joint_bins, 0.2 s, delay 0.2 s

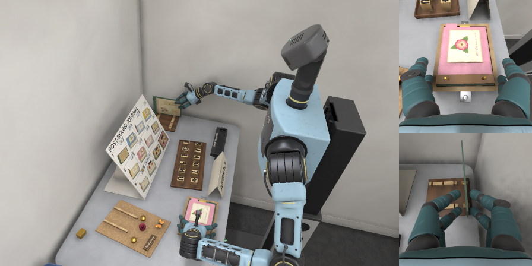R joints 1 43 8 72 62 -35 62, 552 -546 114, 77 -4 -64, -2 -100 4, 15, tips 19 -16 131, 19 15 131, -19 15 131, -19 -15 131. L joints -22 31 -5 103 78 -74 -4, 296 167 42, -1 -76 -65, -100 2 0, 112, tips 18 71 128, 19 -72 128, -19 -72 128, -19 72 128. Torso joints 761. Base. Camera 254 830 1083, 9 -76 -64, -98 -19 9

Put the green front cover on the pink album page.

128 128 128 128 128 128 128 6 128 130 128 128 126 128 128 126 128 128 130 128 128 128 128 128 128 128 128 255 128 128 128 128 128 128 128 128 128 128 128 128 128 128 128 128
